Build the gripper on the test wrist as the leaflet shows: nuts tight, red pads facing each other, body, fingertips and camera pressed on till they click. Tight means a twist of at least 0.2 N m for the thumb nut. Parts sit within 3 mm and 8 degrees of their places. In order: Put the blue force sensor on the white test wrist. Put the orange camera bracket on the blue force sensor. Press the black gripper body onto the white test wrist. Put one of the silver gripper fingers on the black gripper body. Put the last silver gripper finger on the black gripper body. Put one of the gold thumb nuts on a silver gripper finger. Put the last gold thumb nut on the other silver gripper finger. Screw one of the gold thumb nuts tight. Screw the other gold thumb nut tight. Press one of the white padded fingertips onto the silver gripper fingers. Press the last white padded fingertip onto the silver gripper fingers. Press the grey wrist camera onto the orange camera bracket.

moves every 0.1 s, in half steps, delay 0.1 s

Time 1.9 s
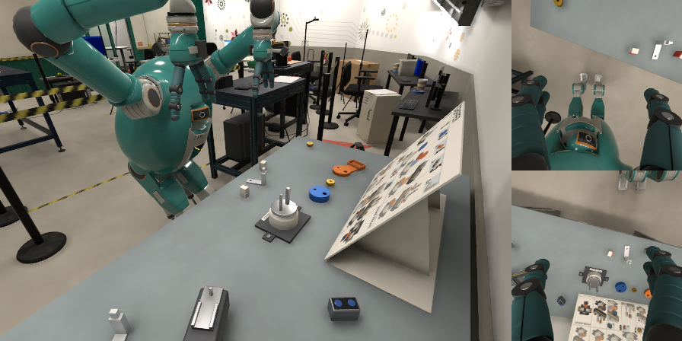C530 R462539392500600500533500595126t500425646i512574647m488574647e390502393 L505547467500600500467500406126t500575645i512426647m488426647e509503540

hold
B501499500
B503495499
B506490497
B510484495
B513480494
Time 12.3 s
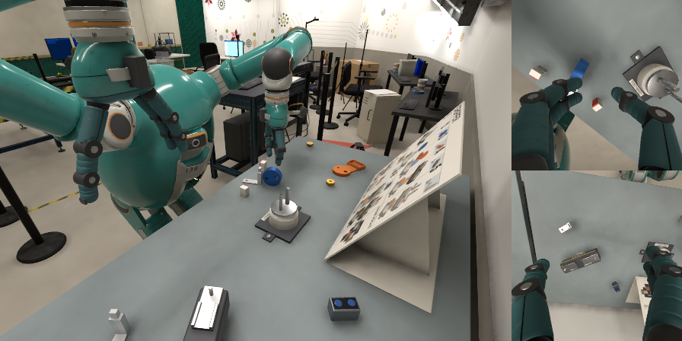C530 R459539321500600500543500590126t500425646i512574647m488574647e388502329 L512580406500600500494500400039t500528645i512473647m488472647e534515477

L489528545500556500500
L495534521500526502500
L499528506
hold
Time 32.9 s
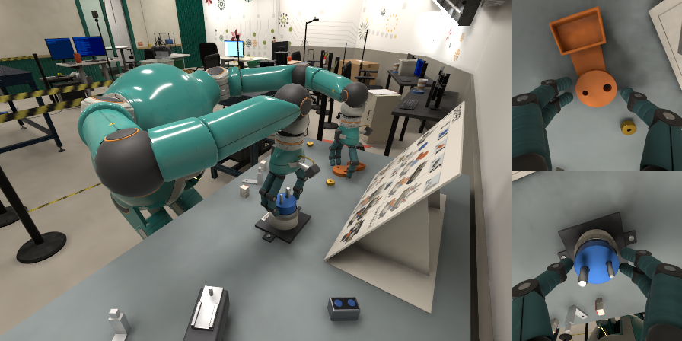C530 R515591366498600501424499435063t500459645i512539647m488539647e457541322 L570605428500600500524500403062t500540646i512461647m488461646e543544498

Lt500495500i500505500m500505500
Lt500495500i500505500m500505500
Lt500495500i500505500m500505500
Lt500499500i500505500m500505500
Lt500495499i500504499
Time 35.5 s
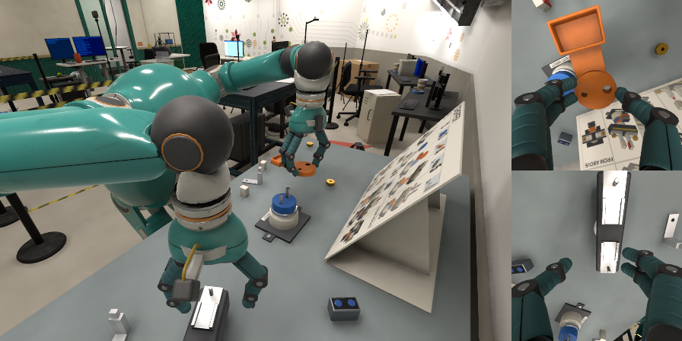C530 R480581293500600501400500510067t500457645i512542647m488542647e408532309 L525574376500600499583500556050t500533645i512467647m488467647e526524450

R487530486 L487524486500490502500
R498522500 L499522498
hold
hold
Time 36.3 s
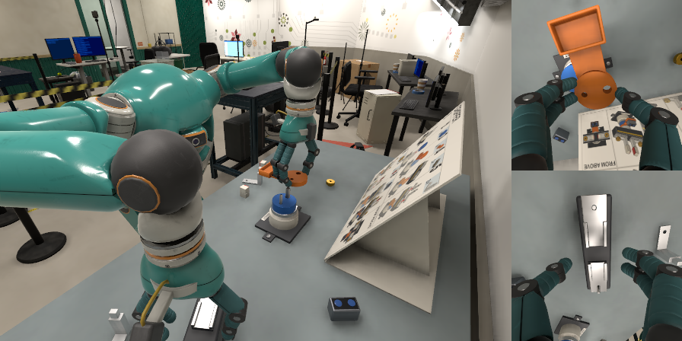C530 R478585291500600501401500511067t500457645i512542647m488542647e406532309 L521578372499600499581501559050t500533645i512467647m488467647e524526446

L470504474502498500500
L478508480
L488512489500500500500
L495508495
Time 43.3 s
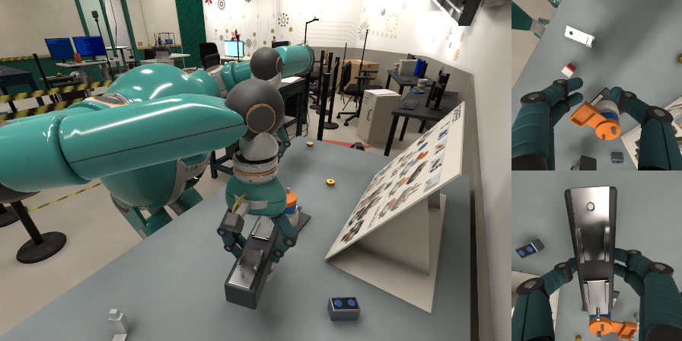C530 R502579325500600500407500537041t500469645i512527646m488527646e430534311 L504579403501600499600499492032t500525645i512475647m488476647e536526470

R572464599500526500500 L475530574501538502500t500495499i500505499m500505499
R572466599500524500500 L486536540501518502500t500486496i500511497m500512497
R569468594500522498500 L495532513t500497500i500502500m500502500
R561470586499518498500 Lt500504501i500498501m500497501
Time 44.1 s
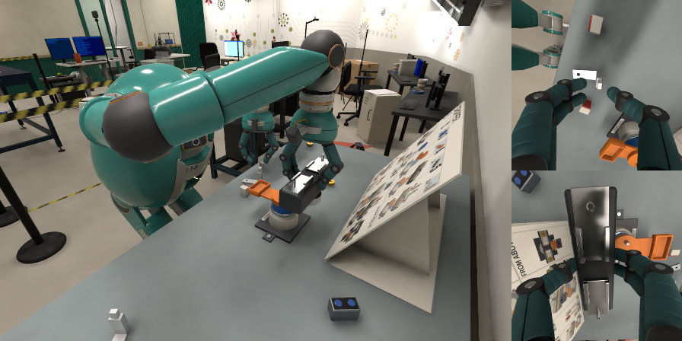C530 R526569358499600499419500559041t500469645i512527646m488527646e461529327 L501587413500600500597500475028t500523645i512479646m488478647e539530477

Re501496502
hold
hold
hold
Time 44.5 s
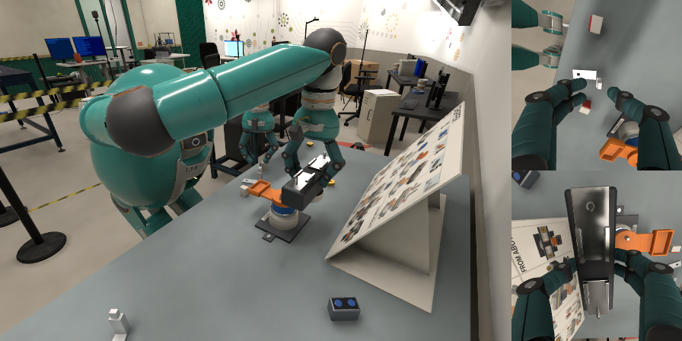C530 R526569358500600499419500558041t500469645i512527646m488527646e461528328 L501587413500600500597500475028t500523645i512479646m488478647e539530477

R488498507
R475498516
R467496523
R464496526500500498500
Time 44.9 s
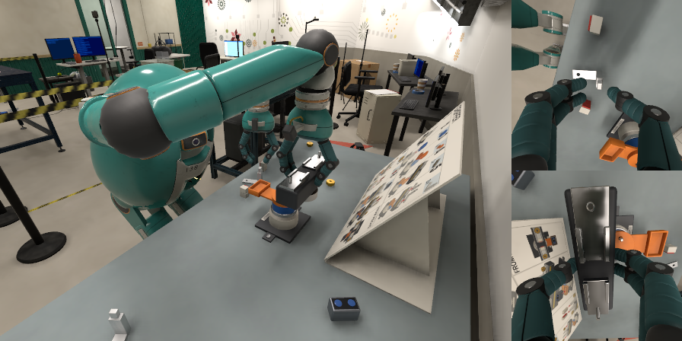C530 R522569361500600499419500558041t500469645i512527646m488527646e459528326 L501587413500600500597500475028t500523645i512479646m488478647e539530477

R462498527
R463500526
R473502518
R484506513
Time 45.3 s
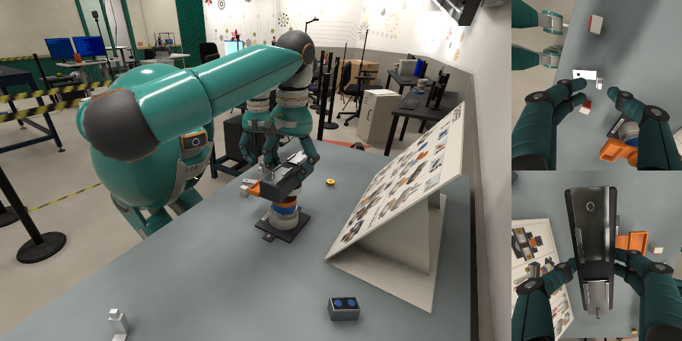C530 R515570366501600499419501558041t500469645i512527646m488527646e456528324 L501587413500600500597500475028t500523645i512479646m488478647e539530477

R494504507502500500500
hold
hold
hold
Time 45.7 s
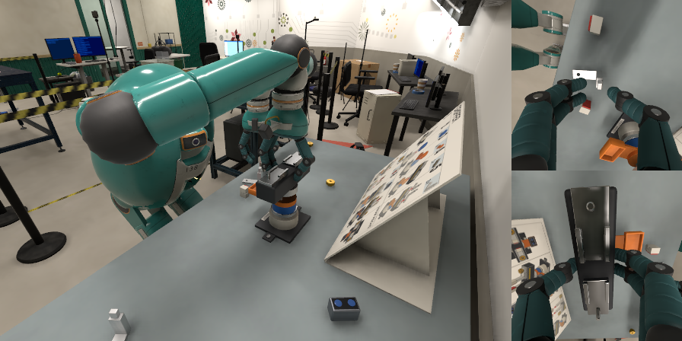C530 R514571367501600500419501558041t500469645i512527646m488527646e455529323 L501587413500600500597500475028t500523645i512479646m488478647e539530477

R498496501
hold
R500500502
R500504500
R500506500
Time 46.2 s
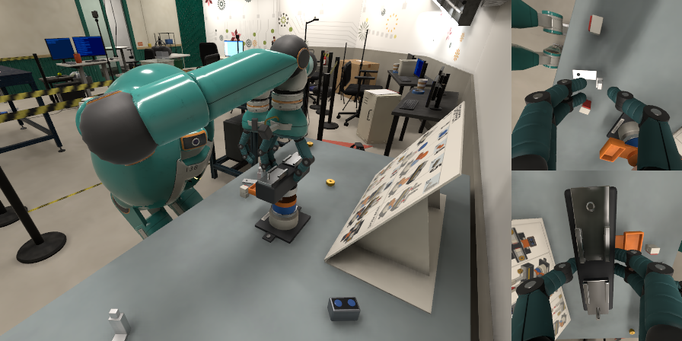C530 R514572367501600500419500558041t500469645i512527646m488527646e455529323 L501587413500600500597500475028t500523645i512479646m488478647e539530477

R500506500
R500506500
R500506500
R500508500
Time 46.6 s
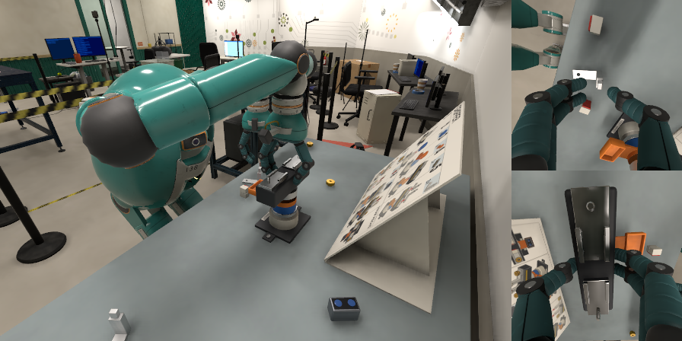C530 R514574367501600500419500558041t500469645i512527646m488527646e455530323 L501587413500600500597500475028t500523645i512479646m488478647e539530477

R500508500t500540482i500466486
R500504500
hold
hold
R498504501
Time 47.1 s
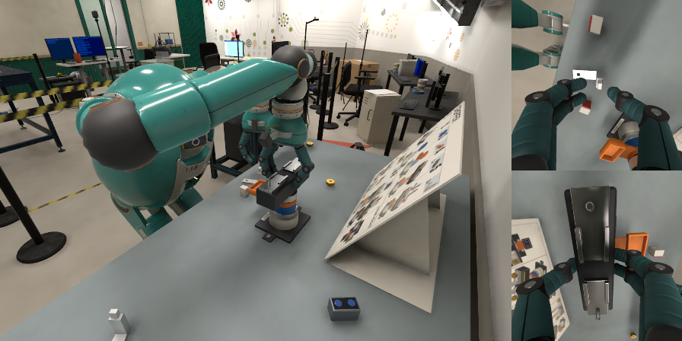C530 R514575367500600500419500558041t500469645i512527646m488527646e455531323 L501587413500600500597500475028t500523645i512479646m488478647e539530477

R498508501
R498510500
R498514500
R498518500
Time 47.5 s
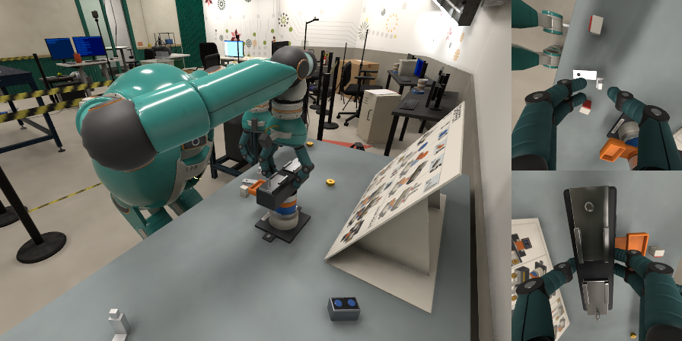C530 R514575367501600500419501558041t500469645i512527646m488527646e455531323 L501587413500600500597500475028t500523645i512479646m488478647e539530477

R498522500
hold
Rt500541480i500468487m500468487
hold
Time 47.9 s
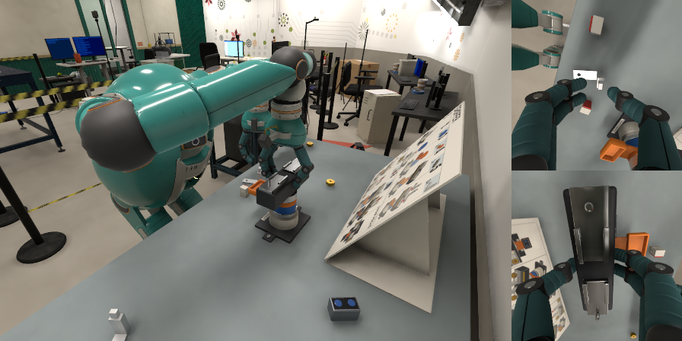C530 R514576367502600500419501558041t500469645i512527646m488526646e455531322 L500587414500600500597500475028t500523645i512479646m488478647e539531477

hold
R498512500
R498502500
R498496500
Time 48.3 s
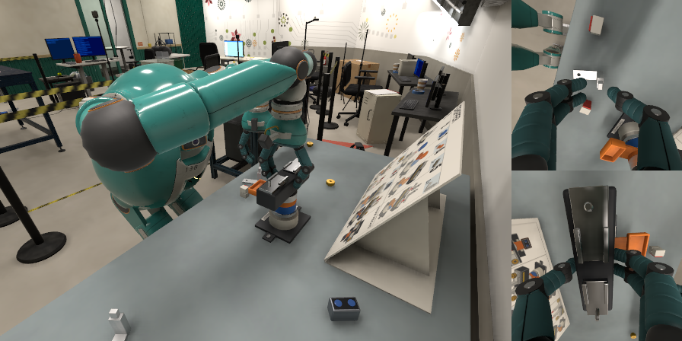C530 R514575367501600500419500558041t500468645i512526646m488526646e455531323 L501587413500600500597500475028t500523645i512479646m488478647e539531477

R498490500
R498488500
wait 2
R498494500
R498502500t500532488i500475492m500475492
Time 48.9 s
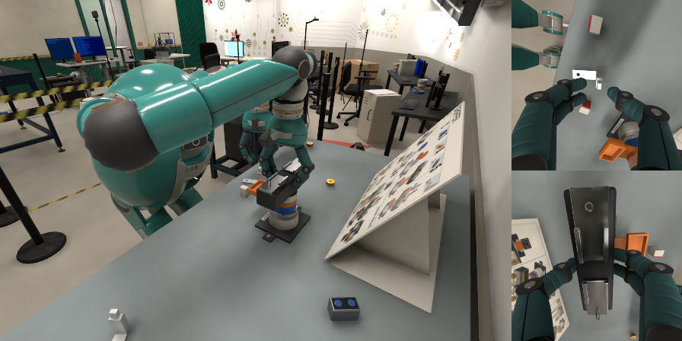C530 R514575367500600500419500558041t500468645i512526646m488526646e455531323 L501586413500600500597500475028t500523645i512479646m488478647e539530477

R498504500t500512497i500491498m500491498
Rt500499500i500501500m500501500
Rt500498500i500502500m500502500
Rt500498500i500503500m500503500
Rt500497500i500504500m500504500
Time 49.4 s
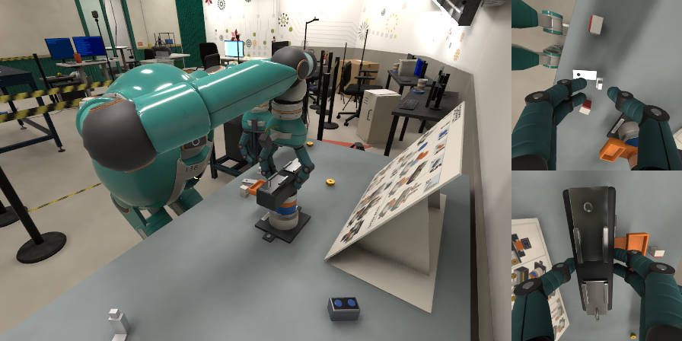C530 R514576367501600500419500558047t500465645i512529646m488529646e455532323 L501587413500600500597500475028t500523645i512479646m488478647e539530477

R500500500t500496500i500507500m500507500
hold
Rt500500501
hold
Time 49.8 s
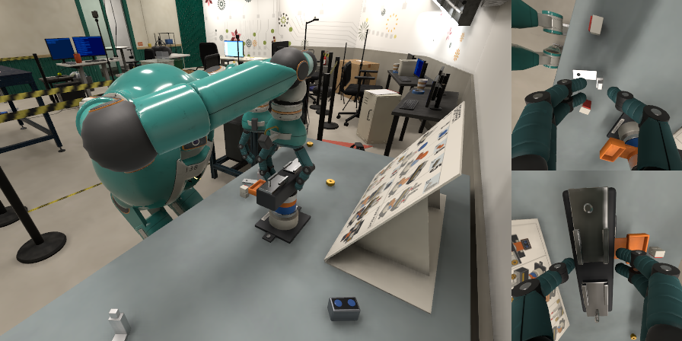C530 R514576367501600500419501558056t500462645i512535646m488535646e455532323 L501587413500600500597500475028t500523645i512479646m488478647e539530477

hold
hold
L503512495
L504524491500502500500
L504534493
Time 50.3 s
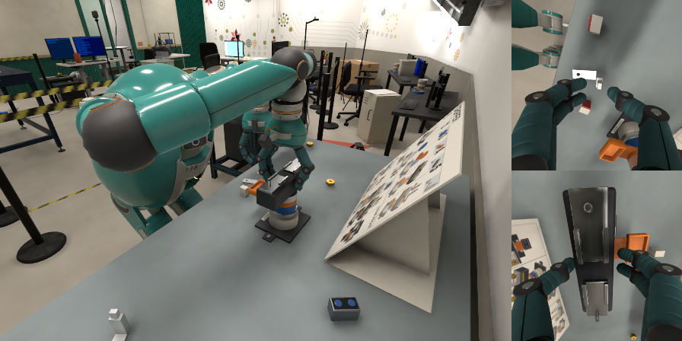C530 R514576367501600500419501558056t500463646i512536646m488536646e455532323 L501589412500600500597500474028t500523645i512479646m488478647e540532476

L503538497t500496500i500504500m500505500
L500536500
L500528500t500496500i500505500m500506500
L500514500t500496500i500505500m500506500
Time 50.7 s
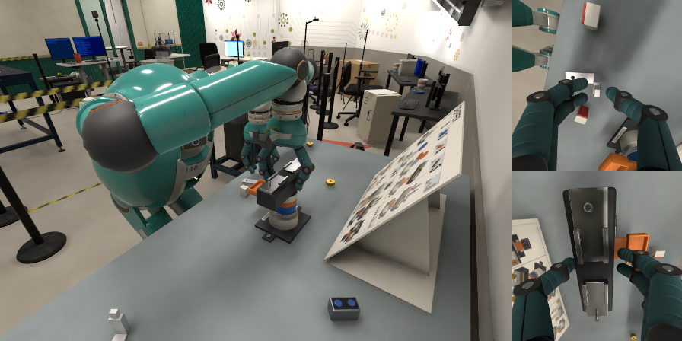C530 R514576367501600500419501558056t500463646i512536646m488536646e455532323 L501596412500600500596500474021t500520645i512482646m488482647e540536475

Lt500496500i500505500m500506500
Lt500496500i500505500m500506499
Lt500496500i500505500m500506499
Lt500496500i500505500m500505500
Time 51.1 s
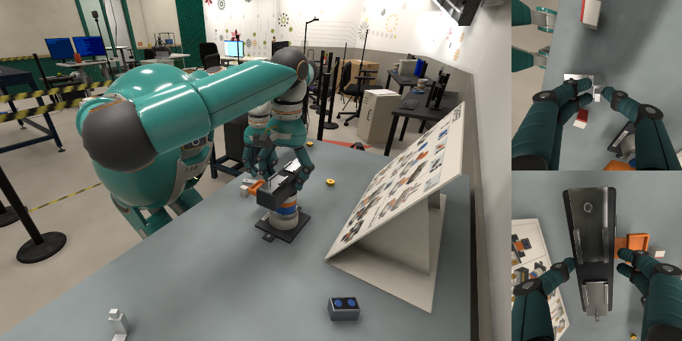C530 R514576367501600500419501558056t500463646i512536646m488536646e455532323 L501597412500600500596500474010t500515645i512488647m488489647e540537475

Lt500501500i500502500m500499500
Lt500495498i500503498m500503498
Lt500490495i500507496m500508496
R500496500 L500498500t500485494i500509496m500511496
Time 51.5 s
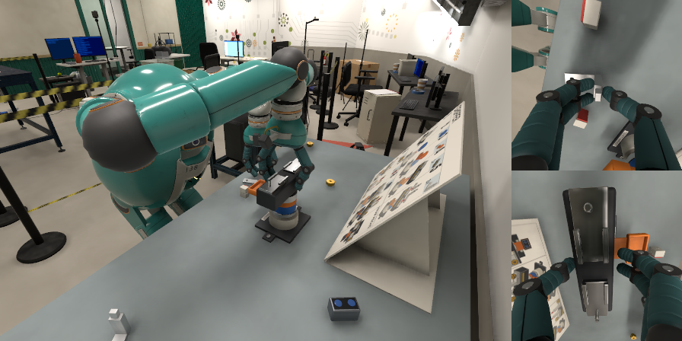C530 R514576367501600500419501558056t500463646i512536646m488536646e455532323 L501597412500600500596500474009t500515645i512489646m488490646e540537475

R500476500 L500480498500502500500m500510496
R497456495500498500500 L502460490500508500500t500489496i500509497
R480452466500486500500 L509444473500534498500i500512495m500505498
R457462433500470500500t500505500i500496501m500496501e441482471 L512434453500562498500i500513495
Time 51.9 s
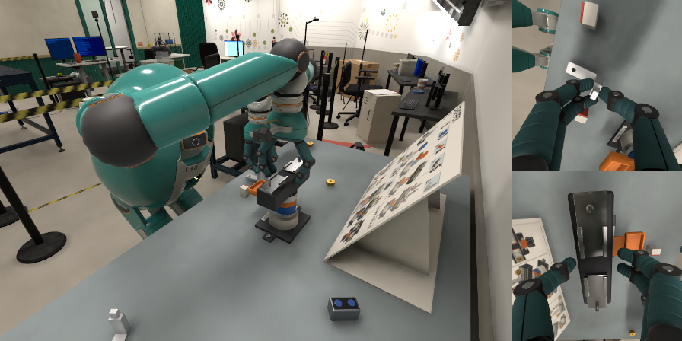C530 R512568364501600500416501555056t500463646i512536646m488536646e453529322 L502589410500600500593500463002t500510644i512489646m488495645e539533474

R443484409500450500500t500512500i500488501m500488501 L514436446500578500500t500490496
R437506399500434500500t500512499i500488500m500488500 L513444448500582500500
R435520399500424502500t500505499i500496499m500496499 L514450454500584500500
R433520400500416500500t500518494i500486496m500486496 L513452456500584498500
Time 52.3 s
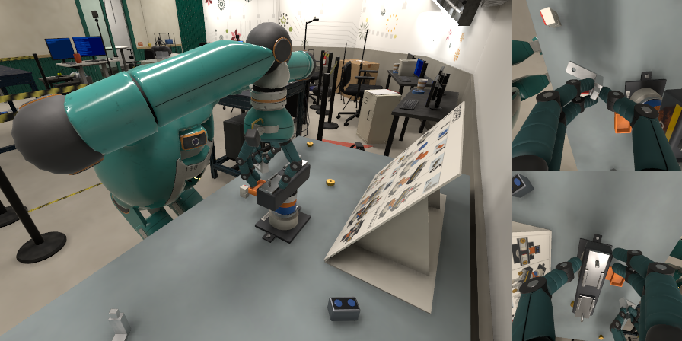C530 R501567346501600500402501520035t500474645i512526647m488526647e433530313 L505578400500600500562500422002t500510644i512489646m488495645e536529465

R429520406500412500500t500504499i500497499m500497499 L511454455500584498500
R425520413498410501500t500515495i500488497m500488497 L511456455500584500500e477468467
R419520422498410501500t500495503i500503502m500503502 L514454454500584500500e472458470
R412520430500408500500t500494503 L514450454498584500500e469458467
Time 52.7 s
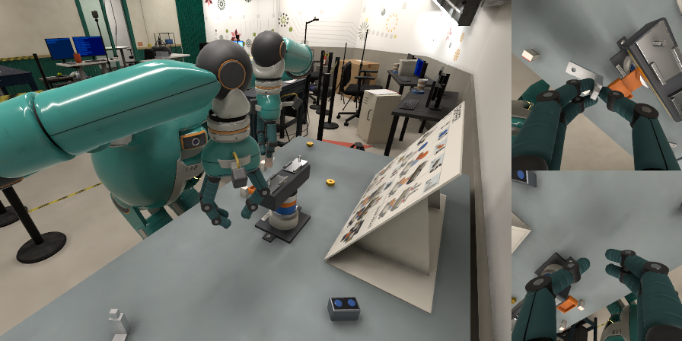C530 R485572326501600500410500456014t500486642i512517644m488517644e411530310 L508568390500600501504501400002t500510644i512489646m488495645e530523458

R403520436500410500500 L514448452499580498500e465460466
R398522439498412501500t500496501 L513450450499572498500e462468462
R395520442500418502500 L511458457500554500500e463468468
R395522442500424500500 L509468471500534500500i500514494m500504499e469470476
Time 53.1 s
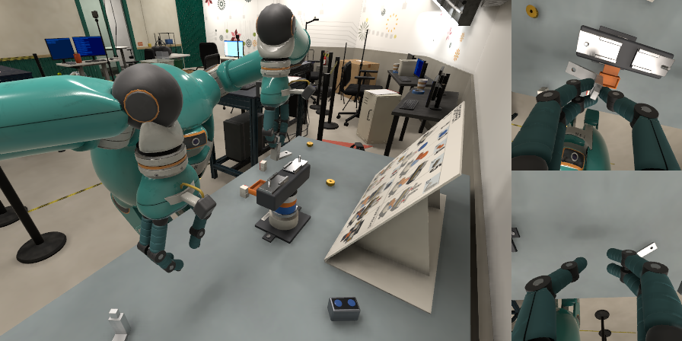C530 R461577311500600500462500407027t500477645i512522647m488522647e387523316 L511556378500600500447500415002t500510644i512489646m488495645e522516450

R406526449500438500500 L506484485498516500500e484482490
R422530457500454500500e441482537 Le495496497
R453534476500474502500e466494520 L500498500
R480536489500490502500 L500500500
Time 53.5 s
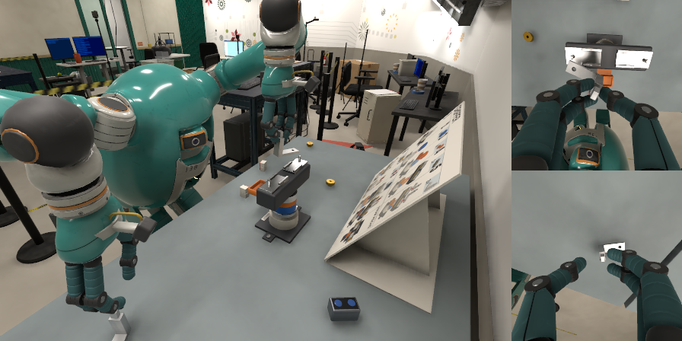C530 R445583302501600500495500400028t500477645i512522647m488522647e373519323 L512554377500600499441500419002t500510644i512490646m488495645e520514449

R495524497
R498508500500498500500
hold
hold
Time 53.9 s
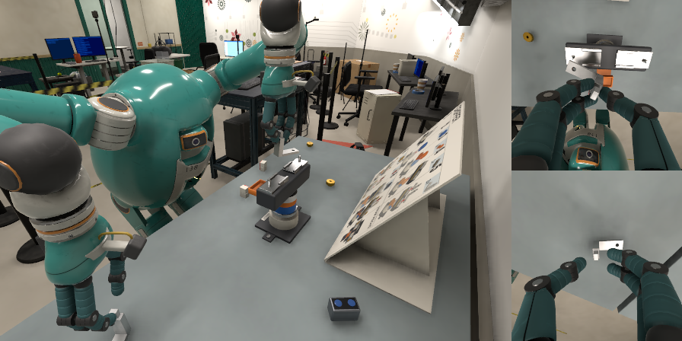C530 R444587302500600500498500400028t500477645i512522647m488522647e373519324 L512554377500600499441500419002t500510644i512490646m488495645e520513449

L510500492503486497500
L519502484505470495500
L522502479508458494500
L522502479508452492500
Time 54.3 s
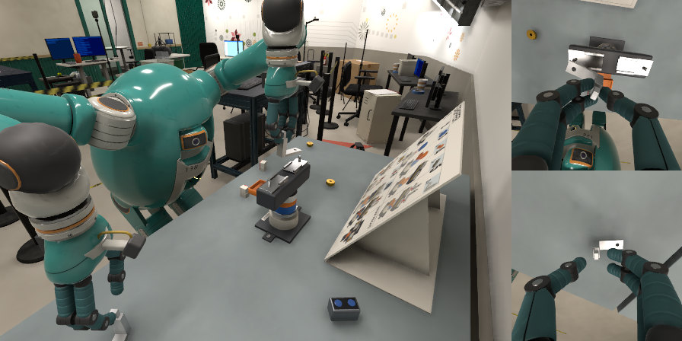C530 R444587302500600500498500400028t500477645i512522647m488522647e373519324 L514554375502600502454503411002t500510644i512490646m488495645e517513444

L519504482506462493500
L513506489503478497500
L508504494
L502502499500498498500
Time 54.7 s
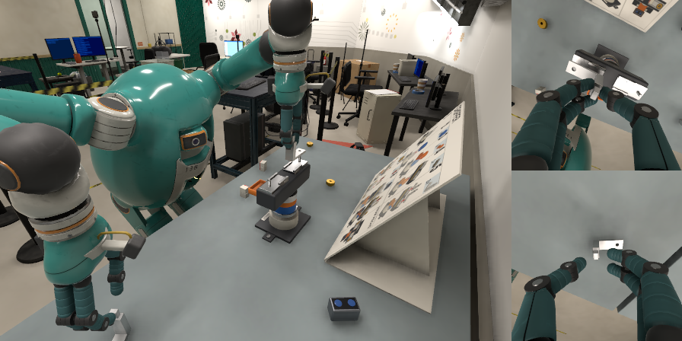C530 R444587302500600500498500400028t500477645i512522647m488522647e373519324 L518555371505600507477508403002t500510644i512490646m488495645e512514440

L500500500
hold
hold
L500502500
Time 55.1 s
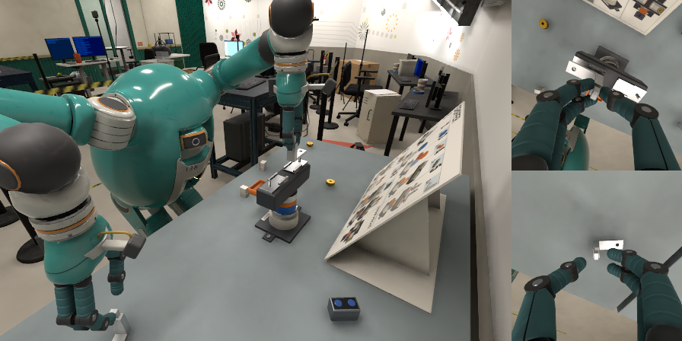C530 R444587302500600500498500400028t500477645i512522647m488522647e373519324 L518555371505600508477509403002t500510644i512490646m488495645e512514439

L500504500
L500506500
L500506500
L500506500
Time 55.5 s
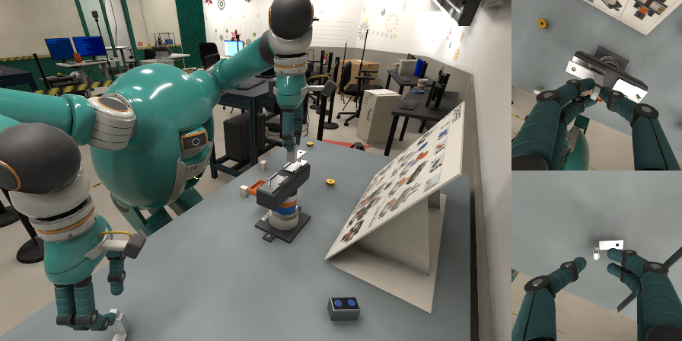C530 R444587302500600500498500400028t500477645i512522647m488522647e373519324 L518557371505600507477508403002t500510644i512490646m488495645e513514440

L500506500501500502500
L502508499504502507500
L503508495507502512500i500515493m500503499
L505508495508502510500
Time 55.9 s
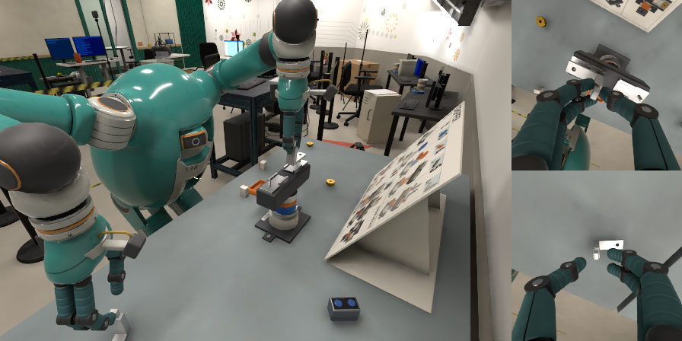C530 R444587302500600500498500400028t500477645i512522647m488522647e373519324 L519558371500599510476510404002t500510644i512490646m488495645e511516437

L503508497506500508500
L502506499503498505500
L502504499502494500500
L502502500499496496500
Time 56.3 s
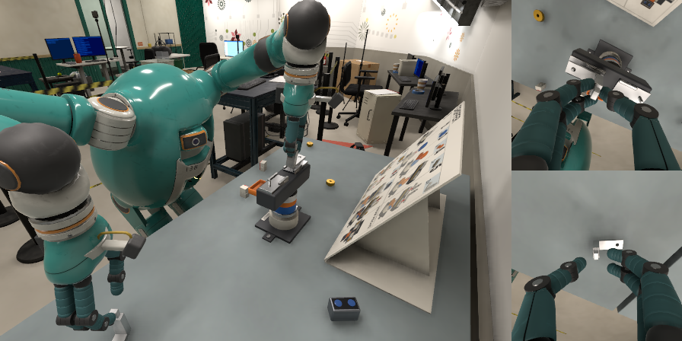C530 R444587302500600500498500400028t500477645i512522647m488522647e373519324 L519560371496599514477512403002t500511644i512490646m488494645e509518434

L498502501494500492500
L495502503492502490500
L495504505493502488500
L495504505494502492500
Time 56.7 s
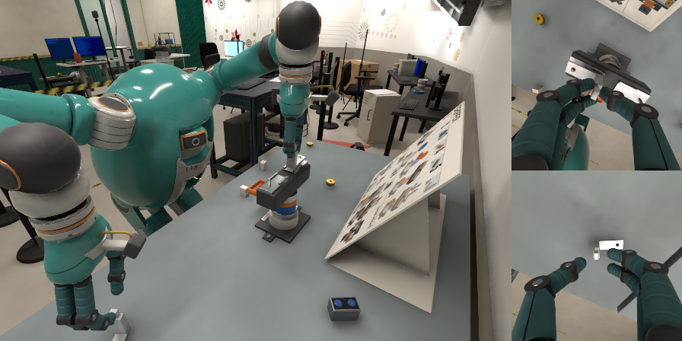C530 R444587302500600500498500400028t500477645i512522647m488522647e373519324 L518560371504600509477509403002t500510644i512490646m488495645e513516439

hold
hold
hold
L500500500
L500498500500500502500
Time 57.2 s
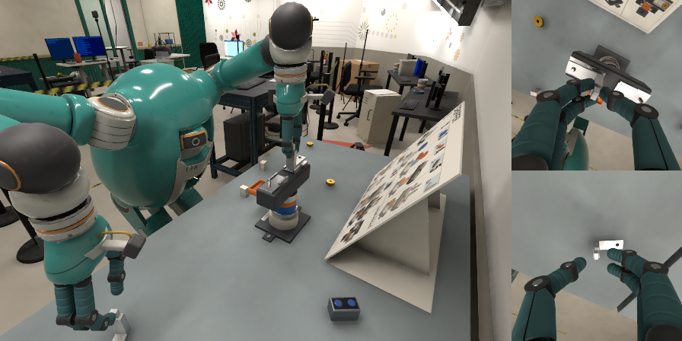C530 R444587302500600500498500400028t500477645i512522647m488522647e373519324 L518560371505600507477508403002t500511644i512490646m488495645e514516440

L500496500501500504500
L502496500501500504500
hold
L500502502500500502500
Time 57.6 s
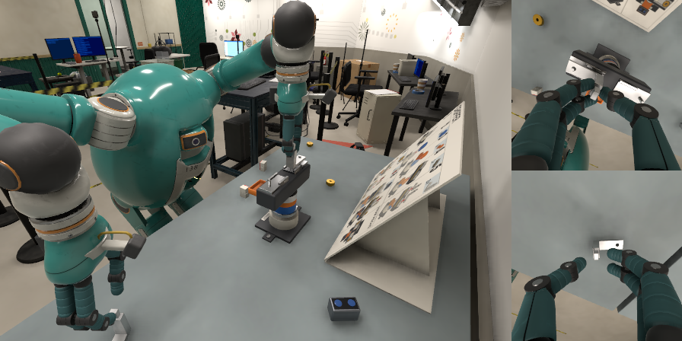C530 R444587302500600500498500400028t500477645i512522647m488522647e373519324 L518560371502600508477508403002t500511644i512490646m488494646e514516440

L500506502
L500508500
hold
L500500500
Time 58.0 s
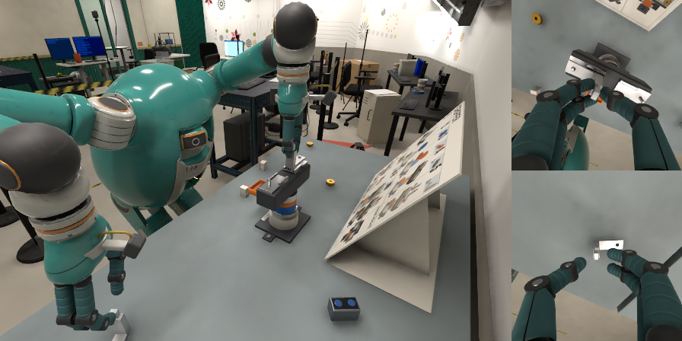C530 R444587302500600500498500400028t500477645i512522647m488522647e373519324 L518560371502600507476507403001t500511644i512490646m488495645e515516440

hold
L500500500
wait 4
L500498500499500498500
L500498500497498497500
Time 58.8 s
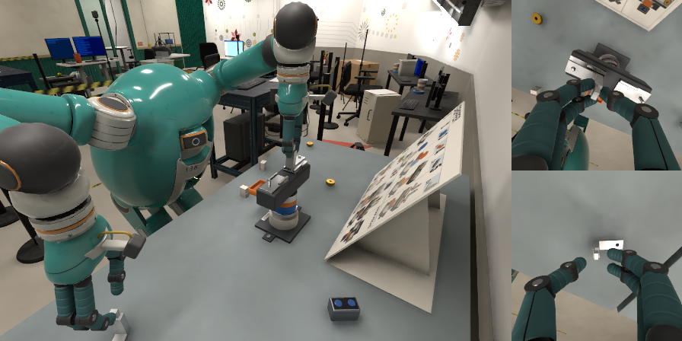C530 R444587302500600500498500400028t500477645i512522647m488522647e373519324 L518560372502600507476507403002t500511644i512490646m488495646e515516440

L500498500497498497500
L500500500497498497500
L498502500
L498504500
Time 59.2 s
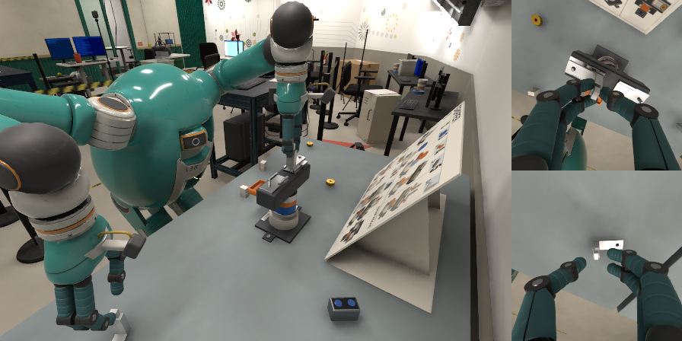C530 R444587302500600500498500400028t500477645i512522647m488522647e373519324 L518560371504600505478506403002t500511644i512490646m488494646e516516442

L500506500
L500508500
L500500500
hold
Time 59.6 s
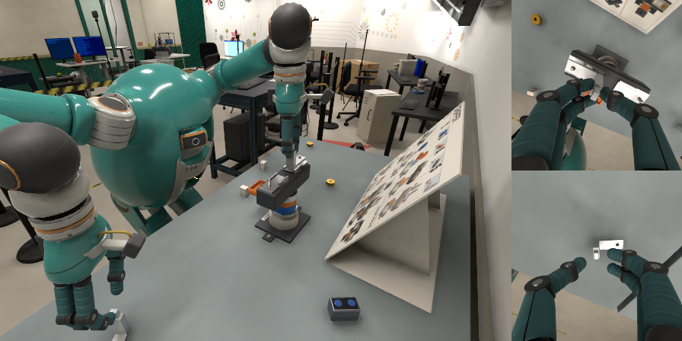C530 R444587302500600500498500400028t500477645i512522647m488522647e373519324 L518560372504600505478506403002t500511644i512490646m488494646e516516442

hold
hold
L500498500
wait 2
Li500516492m500502499
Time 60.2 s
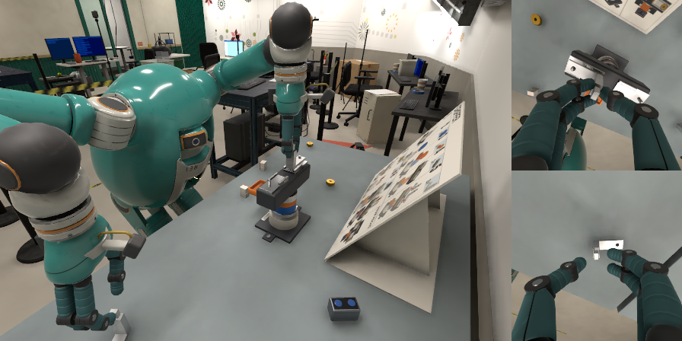C530 R444587302500600500498500400028t500477645i512522647m488522647e373519324 L518560371504600505478506403002t500511644i512490646m488494646e516516442

L500498500502498500500
hold
L500498500501498502500
L502502500
L502504500
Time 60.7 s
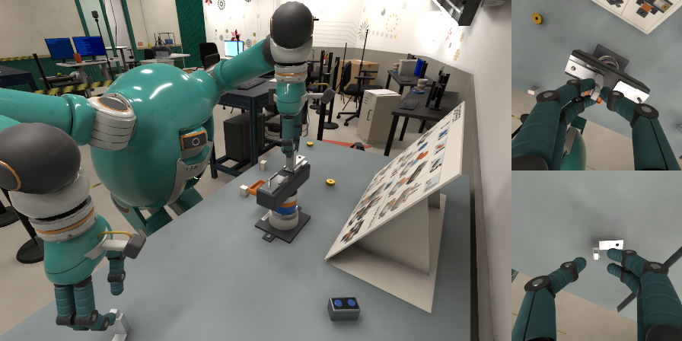C530 R444587302500600500498500400028t500477645i512522647m488522647e373519324 L518560371503600506479507402002t500511644i512490646m488494646e515516441

L500506500
L500506500
hold
hold
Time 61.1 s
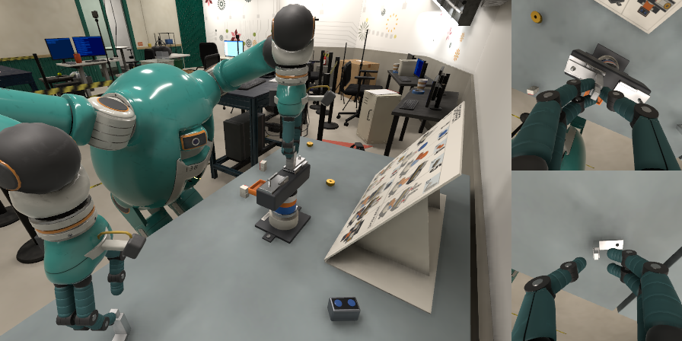C530 R444587302500600500498500400028t500477645i512522647m488522647e373519324 L518561371503600506479506402002t500511645i512490646m488494646e516517441

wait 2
L500502500t500492497i500512495
Lt500497499i500504498m500501500
Lt500501500i500499500m500499500
Lt500502500i500498500m500498500
Lt500503500i500497500m500496500
Lt500504500i500497500m500495500
